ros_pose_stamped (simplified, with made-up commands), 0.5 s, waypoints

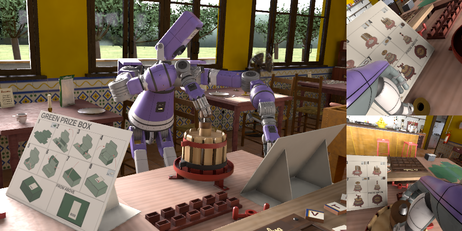R 575 27 304, 11 39 -91, 97 -26 1, 44, tips 15 15 124, 24 75 125, 6 74 126, -10 43 56. L 648 312 103, 0 0 -100, -97 25 0, 30, tips 15 -24 125, 23 -69 125, 6 -69 125, -10 -40 66. Base. Camera 1905 -625 616, -91 34 -22, 35 94 3
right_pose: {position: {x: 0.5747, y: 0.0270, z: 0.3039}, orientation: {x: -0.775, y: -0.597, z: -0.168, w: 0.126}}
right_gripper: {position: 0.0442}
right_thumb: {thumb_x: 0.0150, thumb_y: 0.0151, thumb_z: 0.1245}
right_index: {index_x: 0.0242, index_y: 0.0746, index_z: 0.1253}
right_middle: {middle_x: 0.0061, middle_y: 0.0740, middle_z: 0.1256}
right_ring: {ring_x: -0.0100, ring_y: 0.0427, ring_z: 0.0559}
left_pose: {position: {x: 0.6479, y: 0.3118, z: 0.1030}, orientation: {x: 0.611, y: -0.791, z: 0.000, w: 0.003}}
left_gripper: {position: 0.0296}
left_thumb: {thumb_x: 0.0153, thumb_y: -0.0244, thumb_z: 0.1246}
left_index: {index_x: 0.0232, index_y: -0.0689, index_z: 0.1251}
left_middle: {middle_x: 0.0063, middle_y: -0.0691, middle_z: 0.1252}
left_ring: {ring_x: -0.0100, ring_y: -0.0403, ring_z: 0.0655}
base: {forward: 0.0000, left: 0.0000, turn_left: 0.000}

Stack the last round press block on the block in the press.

right_pose: {position: {x: 0.5748, y: 0.0268, z: 0.2809}, orientation: {x: -0.775, y: -0.597, z: -0.167, w: 0.126}}
right_gripper: {position: 0.0292}
right_thumb: {thumb_x: 0.0160, thumb_y: 0.0343, thumb_z: 0.1215}
right_index: {index_x: 0.0229, index_y: 0.0648, index_z: 0.1234}
right_middle: {middle_x: 0.0060, middle_y: 0.0649, middle_z: 0.1234}
right_ring: {ring_x: -0.0100, ring_y: 0.0424, ring_z: 0.0562}
left_gripper: {position: 0.0299}
left_thumb: {thumb_x: 0.0155, thumb_y: -0.0244, thumb_z: 0.1246}
left_index: {index_x: 0.0225, index_y: -0.0683, index_z: 0.1251}
left_middle: {middle_x: 0.0056, middle_y: -0.0687, middle_z: 0.1246}
left_ring: {ring_x: -0.0100, ring_y: -0.0404, ring_z: 0.0648}
base: {forward: 0.0001, left: -0.0001, turn_left: 0.000}
